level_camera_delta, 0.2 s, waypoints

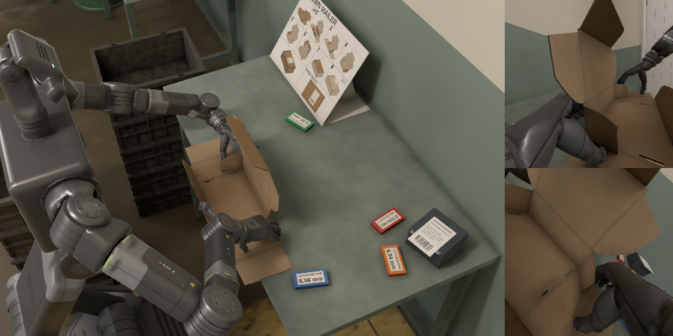R -25 1379 920, 10 99 8, 79 -13 60, 73, tips 15 3 124, 21 91 126, 4 91 125, -12 91 122, -27 89 109. L -85 1382 1214, 12 69 -72, -83 47 31, 71, tips 19 -5 123, 22 -91 125, 4 -90 125, -12 -91 122, -27 -91 108. Base. Camera 1415, -2 76 65, 100 3 0

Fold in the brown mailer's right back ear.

R460500563497519503499t500500500i500500499m500500500l499504499 L498510500501500498510t492511497i501502500m500500500r500500500l499499499 B500501500
